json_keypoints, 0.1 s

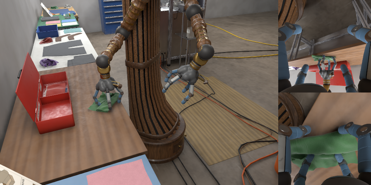R -62 -613 870, 3 0 -100, -77 -64 -2, 104, tips 0 -62 179, 61 0 178, -1 62 179, -62 1 179. L 331 -480 983, -50 -14 -86, 78 -51 -37, 160, tips 0 89 179, 90 0 179, 0 -90 179, -90 0 179. Base. Camera 654 -1505 1599, -42 75 -51, 88 47 -3
{"right": {"points": [-65.9, -613.3, 989.9, -14.3, -574.0, 871.5, -109.8, -652.7, 868.5], "thumb": [0.0, -61.7, 179.3], "index": [61.3, 0.1, 178.4], "middle": [-0.7, 61.7, 178.9], "ring": [-61.7, 1.0, 178.6]}, "left": {"points": [390.4, -462.4, 1086.1, 401.0, -525.4, 950.5, 261.0, -433.8, 1016.1], "thumb": [0.0, 89.4, 178.5], "index": [89.6, 0.1, 178.9], "middle": [0.0, -89.9, 178.7], "ring": [-90.1, 0.0, 179.1]}, "base": [0.0, 0.0, 0.000]}

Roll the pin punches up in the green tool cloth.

{"right": {"points": [-63.5, -612.7, 985.1, -7.1, -579.0, 867.5, -108.1, -648.2, 863.0], "thumb": [0.0, -61.5, 179.3], "index": [61.1, 0.2, 178.4], "middle": [-1.0, 60.6, 178.9], "ring": [-60.9, -2.7, 179.6]}, "left": {"points": [390.2, -462.7, 1085.9, 400.6, -525.6, 950.3, 260.8, -434.1, 1015.9], "thumb": [0.0, 89.6, 178.5], "index": [90.2, 0.1, 178.4], "middle": [0.0, -89.4, 178.5], "ring": [-90.2, 0.0, 178.5]}, "base": [0.1, 0.2, 0.000]}
